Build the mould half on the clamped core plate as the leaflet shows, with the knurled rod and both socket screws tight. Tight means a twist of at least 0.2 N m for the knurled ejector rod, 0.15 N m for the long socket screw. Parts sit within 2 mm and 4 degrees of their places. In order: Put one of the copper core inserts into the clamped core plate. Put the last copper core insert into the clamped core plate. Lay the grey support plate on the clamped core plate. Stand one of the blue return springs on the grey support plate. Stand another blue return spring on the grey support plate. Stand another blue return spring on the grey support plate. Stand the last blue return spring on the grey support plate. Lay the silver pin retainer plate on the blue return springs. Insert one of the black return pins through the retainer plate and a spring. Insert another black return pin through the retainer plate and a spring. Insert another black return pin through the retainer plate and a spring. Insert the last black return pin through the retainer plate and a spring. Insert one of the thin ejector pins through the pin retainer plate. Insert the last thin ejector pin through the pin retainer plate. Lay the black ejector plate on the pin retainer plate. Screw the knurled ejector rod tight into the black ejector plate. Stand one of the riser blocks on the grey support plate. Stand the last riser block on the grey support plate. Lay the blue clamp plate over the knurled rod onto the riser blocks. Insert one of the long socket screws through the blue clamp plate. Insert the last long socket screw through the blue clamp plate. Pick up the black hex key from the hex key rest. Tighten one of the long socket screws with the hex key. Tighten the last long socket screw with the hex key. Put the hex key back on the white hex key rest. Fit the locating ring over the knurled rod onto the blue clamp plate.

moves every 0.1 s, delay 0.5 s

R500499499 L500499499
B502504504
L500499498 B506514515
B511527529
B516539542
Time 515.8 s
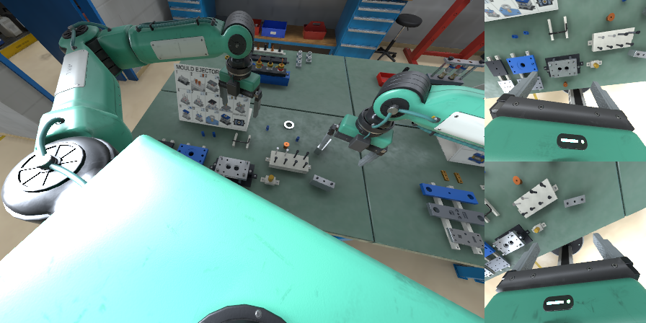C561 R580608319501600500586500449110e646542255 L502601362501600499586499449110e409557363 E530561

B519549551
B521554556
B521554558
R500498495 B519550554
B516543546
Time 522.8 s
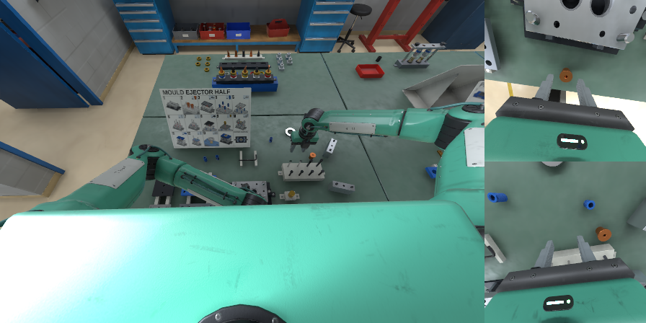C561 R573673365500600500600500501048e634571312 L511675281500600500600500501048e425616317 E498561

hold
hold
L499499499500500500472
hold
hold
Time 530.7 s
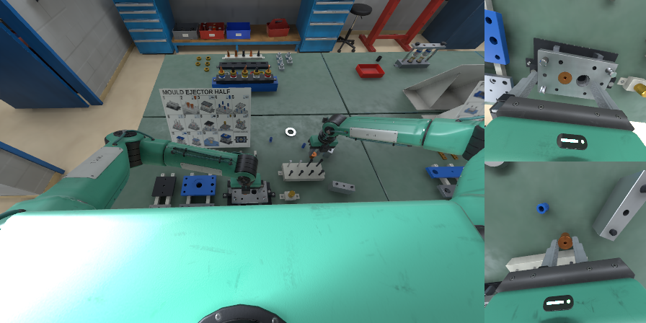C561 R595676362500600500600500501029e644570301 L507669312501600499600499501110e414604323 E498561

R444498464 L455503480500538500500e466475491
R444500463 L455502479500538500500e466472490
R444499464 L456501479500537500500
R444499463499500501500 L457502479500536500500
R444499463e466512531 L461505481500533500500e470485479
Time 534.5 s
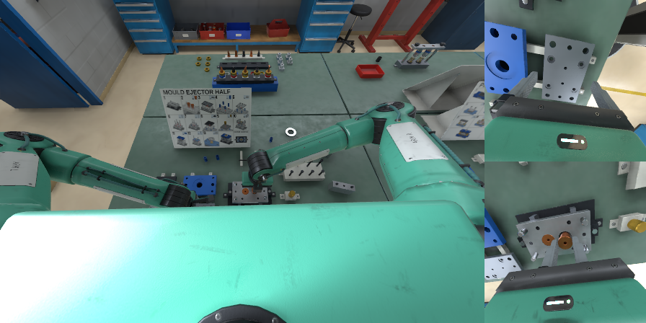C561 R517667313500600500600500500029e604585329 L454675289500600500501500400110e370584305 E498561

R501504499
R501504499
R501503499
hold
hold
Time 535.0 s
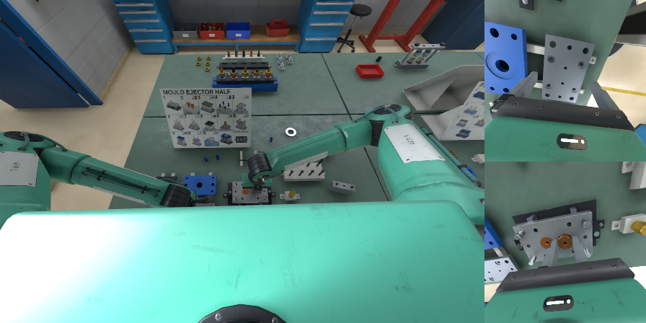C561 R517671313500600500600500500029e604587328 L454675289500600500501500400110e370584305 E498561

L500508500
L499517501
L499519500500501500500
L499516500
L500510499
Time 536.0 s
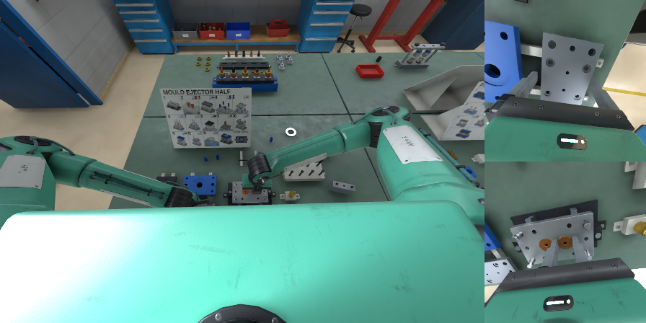C561 R517672313500600500600500500029e604588328 L454683290500600500501500400110e371587304 E498561

L501499499500500500460
L500499499501500500460
L500499499501500500490
R500493499 L500493499500500500490
R500480499 L500482499501500500490
R505476512 L506466501e500484507
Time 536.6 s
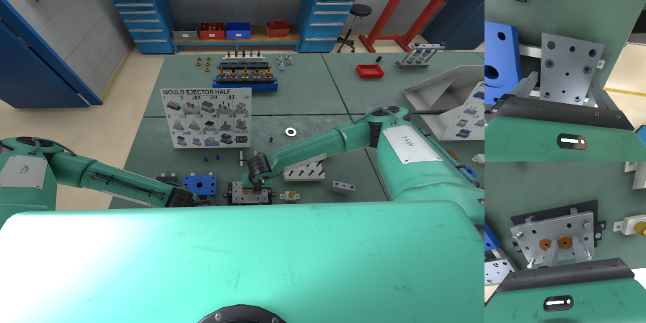C561 R517672313500600500600500500040e604588328 L454684290500600500501500400097e371588304 E498561

R513484534 L514449503e505478515
R520494552 L528453508500500501500e520485526
R523501560500500500500 L546473516e541500537
R524504563 L557487521e554509539
R523505563 L559491521e557509535
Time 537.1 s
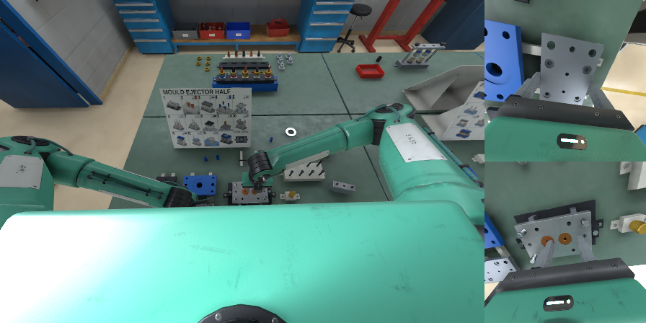C561 R518667313500600500600500501048e605586328 L454680290500600500501500400096e370587303 E498561

R522505562 L559490520501500500500e557506531
R521505560 L558490520e556504526
R522504561 L558490520e555501522
R522504560 L556491520501500499500e552501516
R520504556 L551492519e547500512
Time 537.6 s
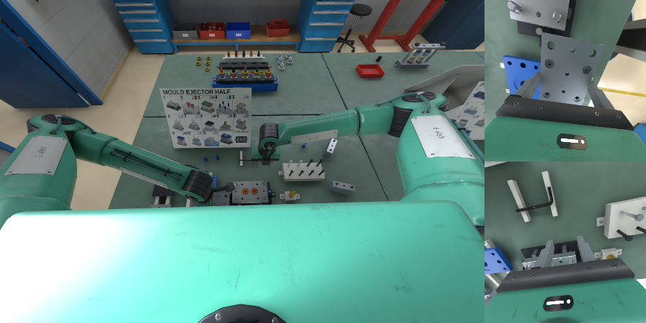C561 R528666343500600499600500500048e612576327 L475665297499600500501500400096e385584318 E498561

R516503549501500499500 L544493516e540498509
R511506534 L530496511
R505509517 L515502505
R500510504 L504505500501500500500
R499505500 L499502499
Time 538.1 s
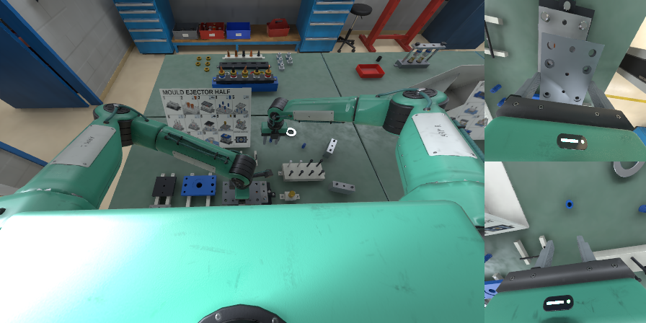C561 R540669377499600499600501500048e611575328 L507662308499600500502500400096e416587331 E498561

R499501499
R499500498
hold
hold
hold
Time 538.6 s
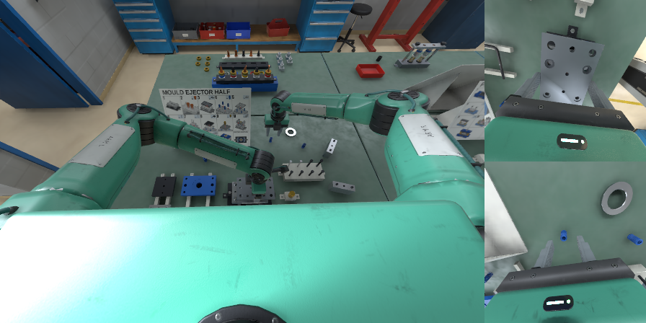C561 R545673390500600499600500500048e604578330 L518664312499600500502500400096e430589333 E498561

hold
hold
R498498498 L498496499
L497496499
R498498499 L498495498
L499495498
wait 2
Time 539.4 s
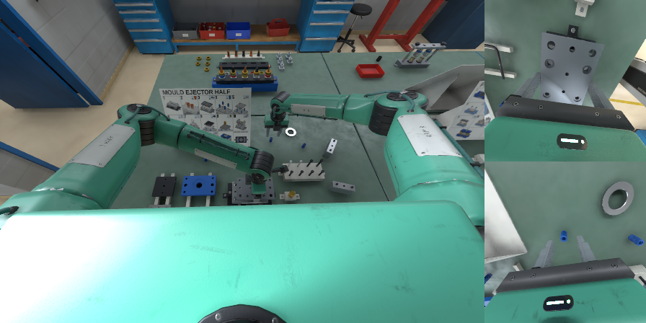C561 R545674390500600500600500500048e604578330 L518665312499600500502500400096e430589333 E498561

L497496499
L495496498
L494496498500500499500
L493496498499500499500
L493496498
L494496498
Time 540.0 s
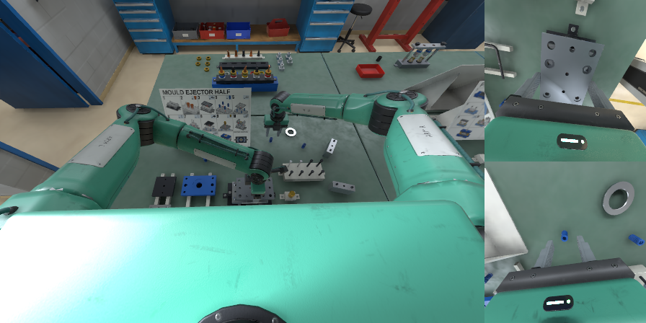C561 R545673390500600500600500500048e604578330 L518665312499600500502500400096e429589333 E498561

L494496498
L494496499500500499500
L496498499
L498500499
L499501498
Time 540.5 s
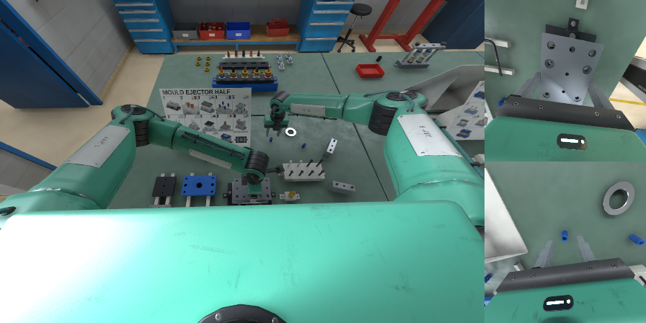C561 R545673390500600500600500500048e604578330 L515665312500600499501499400096e426589332 E498561

L500501498
L500501499
L500501498
L500501498
L500501499
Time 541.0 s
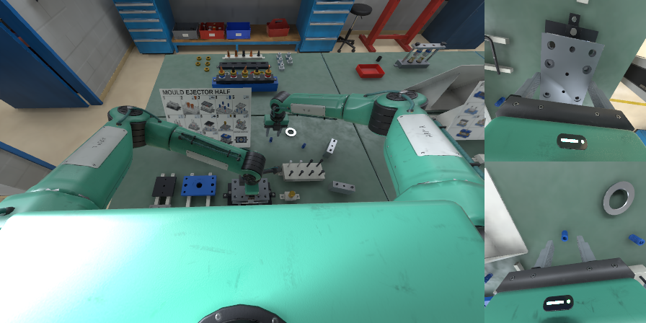C561 R545673390500600500600500500048e604578330 L513667312501600499502499400096e424590331 E498561

L500501499
L500501498
L500500498
L500501498
L500501498
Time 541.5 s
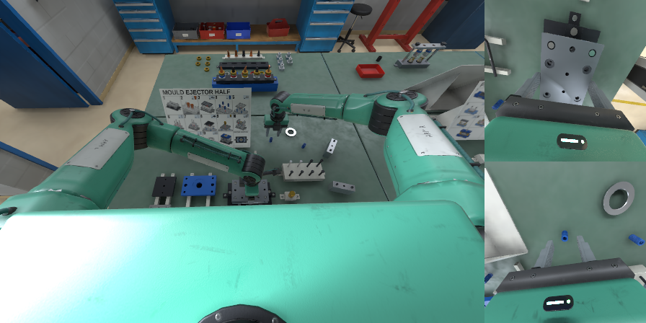C561 R545673390500600500600500500048e604578330 L513670312501600499501499400096e424591331 E498561

L500500498
hold
hold
R499507498501500500488
R499516497
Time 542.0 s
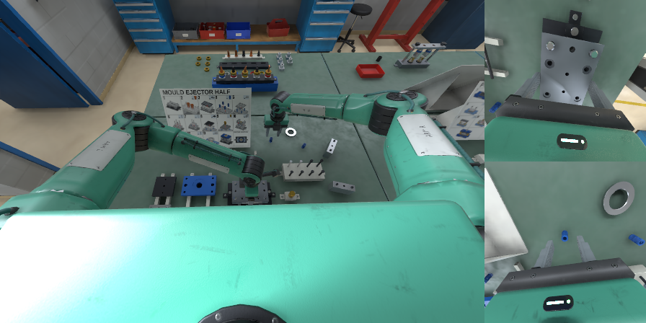C561 R545673390500600500600500500048e604578330 L513673312501600499501499400096e424593330 E498561

R499518497
R499515498500500501500
R500509498
R500504498
hold
R500499499
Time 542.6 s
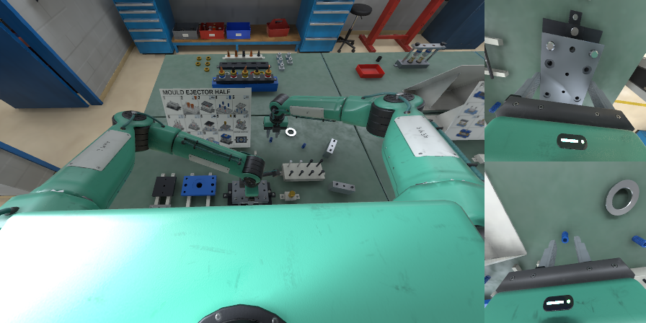C561 R544677390500600500600500501036e603580330 L513673312501600499501499400096e424593330 E498561

hold
hold
hold
hold
L500495499
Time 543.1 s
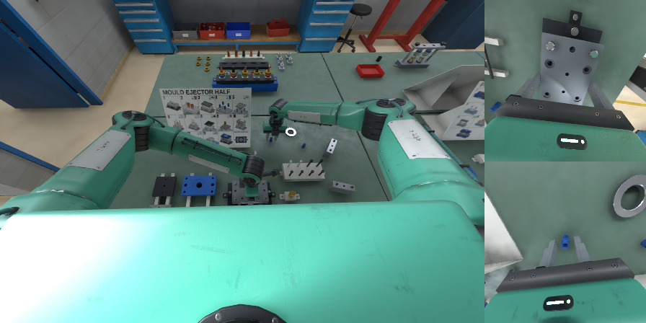C561 R544682390500600500600500501036e602583330 L513673312501600500501500400096e424593330 E498561

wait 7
R499499499500500500473 L499499499500500500514
hold
hold
R500499499 L499500499
R500496498 L499498499
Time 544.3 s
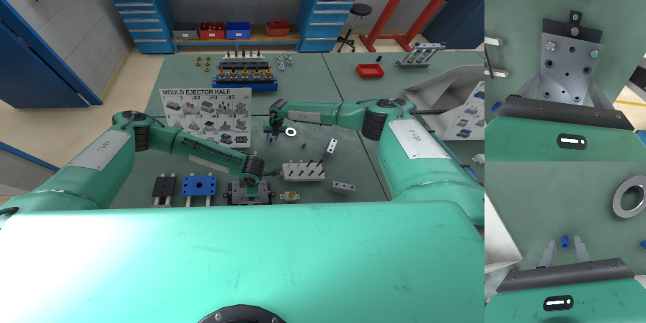C561 R544682390499600500600501501036e602583330 L513673312501600499501499400096e424593330 E498561

R499487498 L499489499
R496478492 L494481503500496500500
R491478473 L477484516500483500500
R484482455 L461491530500469500500
R480484445 L452494537500463500500
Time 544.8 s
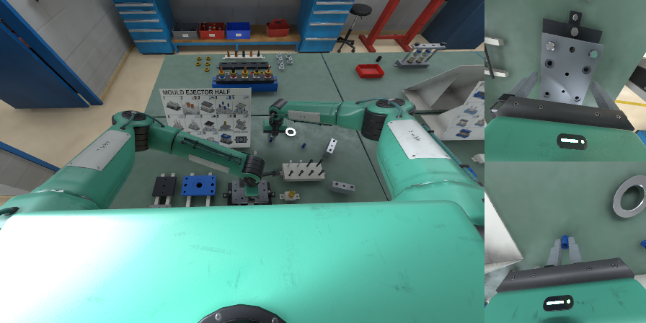C561 R544682390499600500600501501015e602583330 L513672312501600499501499400110e424593330 E498561

R479485443 L451496539500462500500e451493484
R480485442 L451496540500461500500e456492483
R481485442 L452496540501461500500e460493482
R482485442 L452496540501462501500
R481486442499500499500 L452496539500462501500
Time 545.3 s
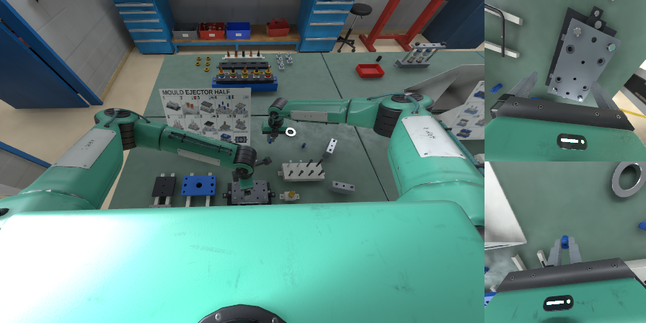C561 R540674379499600501600501501015e608578329 L503666320501600499526499404110e412590329 E498561

R481486444 L453497538500463500500
R481486446 L456501537501465500500
R484488454e489502505 L467512528501473500500
R489493464e488502505 L479522517500483501500
R494502477 L490523508500492501500
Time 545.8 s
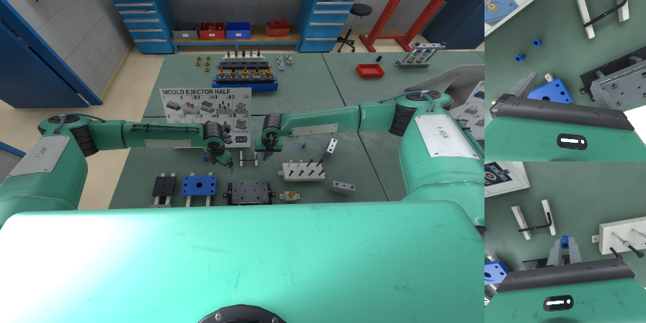C561 R530665349499600501600500501015e613575327 L477664342501600500585499447110e389586320 E498561

R498508489 L499517502
R500507496 L502509499
R500503499 L501503499
hold
hold
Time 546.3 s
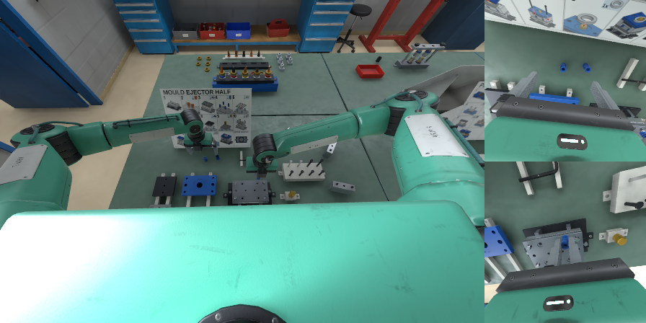C561 R521660323501600501600499500015e609577330 L456669360500600499600500500110e380587313 E498561

hold
hold
hold
R501499499 L501499499
R502500499 L502499499
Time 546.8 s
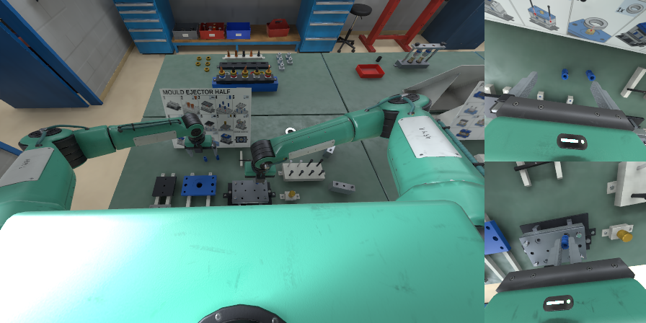C561 R520662320500600500600500500015e607579329 L456674360500600500600500502110e381590312 E498561

R502500499 L503499499
R502500499
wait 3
R500501499
R500502499500500501500
R500503499
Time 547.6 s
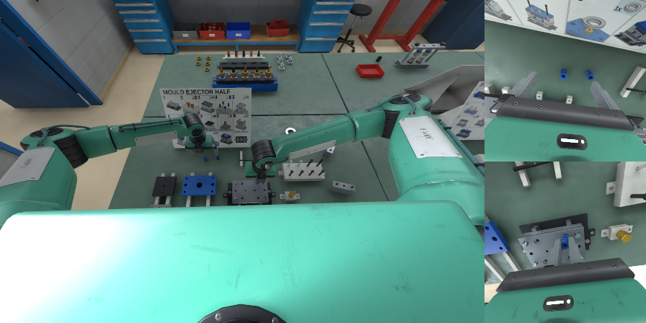C561 R520663321500600500600500500015e608579329 L456674360500600500600500502110e381590312 E498561

R500505499
R500505499
R500504500
R501502499
R500501499
L500499499
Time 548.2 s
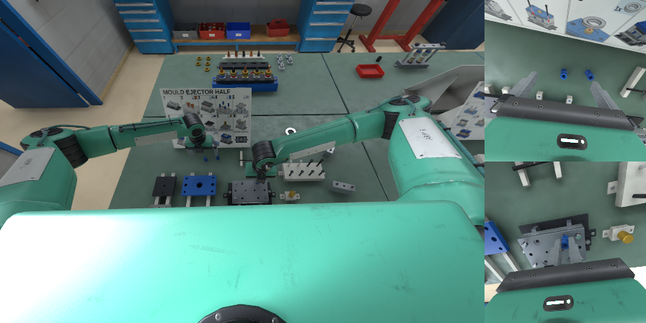C561 R520664321500600500600500501015e608580329 L456674360500600500600500502110e381590312 E498561

R500499499
hold
hold
hold
hold
hold
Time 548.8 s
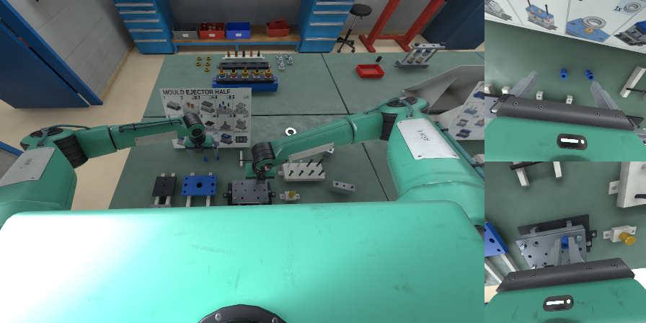C561 R520666321500600500600500501015e608581329 L456674360500600500600500502110e381590312 E498561

L501499499500500500460
L501499499500500500460
L500499499500500500460
L500499499500500500460
L500499499500500500474
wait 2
L499505498
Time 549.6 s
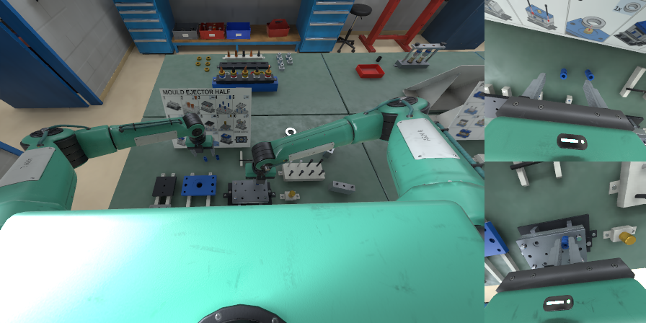C561 R520666321500600500600500501015e608581328 L456674360500600500600500502070e381590313 E498561

L498514497501500500500
L499518497
L500517498
L500512499
L500506499
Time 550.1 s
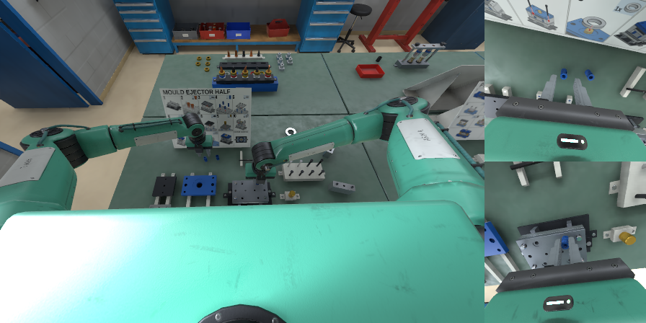C561 R520666321500600500600500501015e608581329 L456675360500600500600500502035e381590312 E498561

hold
hold
R501500499501500500521 L500499499500500500473
hold
hold
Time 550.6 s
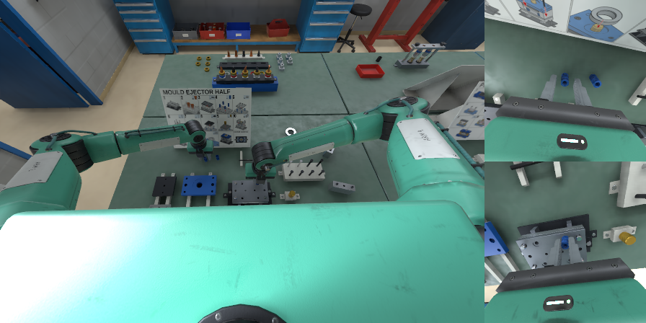C561 R520666321500600500600500501015e608581328 L456683359500600500600500502035e383594311 E498561

R500499499
hold
R500490499 L501491499
R501479500 L503480497
R513480510 L515476486
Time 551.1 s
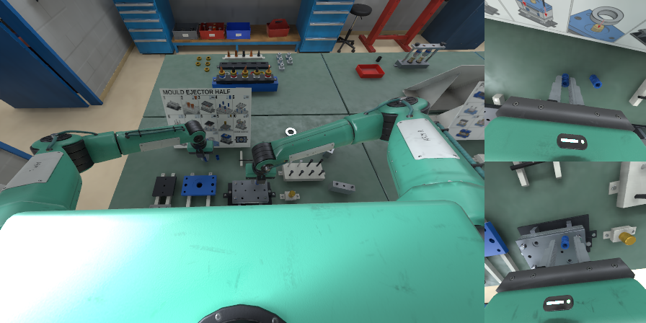C561 R520666321500600501600500501036e608581328 L456683360500600500600500502015e383594311 E498561

R531490525 L532479472e510498509
R543498537 L544481464e517502512
R548503541 L548482462e522505513
R549505542 L548482462e526508514
R548505542 L546482462e529509514
R548505542 L546482462e533509515
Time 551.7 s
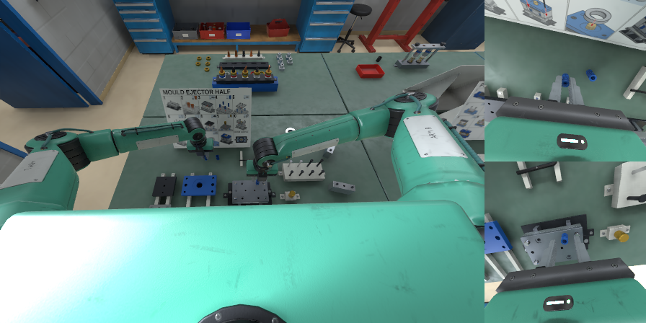C561 R523660322500600501600500501036e611577328 L459677357500600500600500502015e382592312 E498561

R547505541 L545483463e536509514
R547505542 L540485466e535508512
R548504543 L534487471
R547505541 L522496481
R545505540501499499500 L510506490
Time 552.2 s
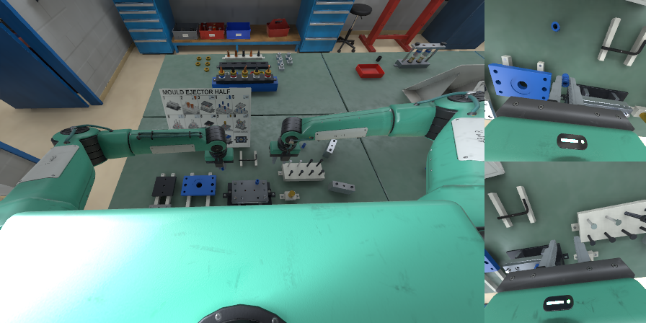C561 R547661345499600500600501501036e629569318 L483667337500600500600500502015e393595318 E498561

R538508534 L502508495
R529513526 L499504498
R517516515 L499501499
R506516506
R500511499500500500500
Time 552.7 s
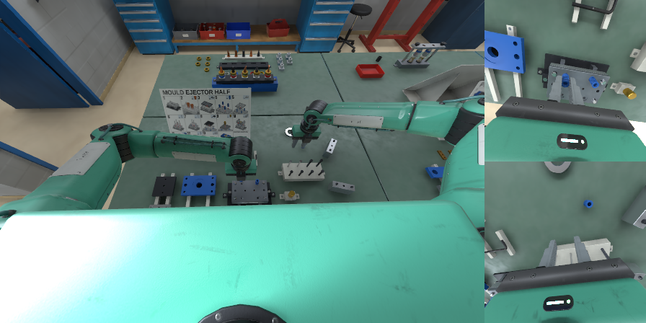C561 R574664368499600500600501501036e635567311 L503660321500600500600500502015e410600324 E498561

R499504498
R498500499
hold
hold
hold
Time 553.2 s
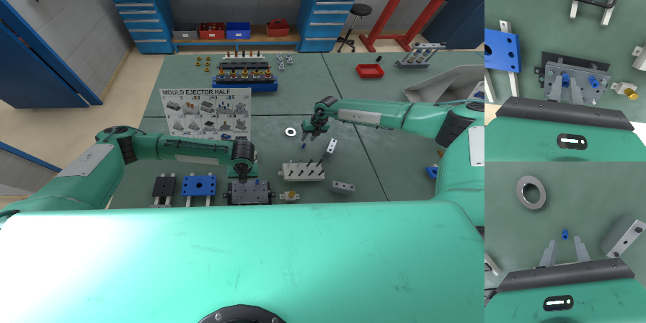C561 R588672380500600500600500502036e634571312 L504663320500600500600500502015e411601323 E498561

hold
hold
R498498498 L498500499
hold
R498499499
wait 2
L498500499
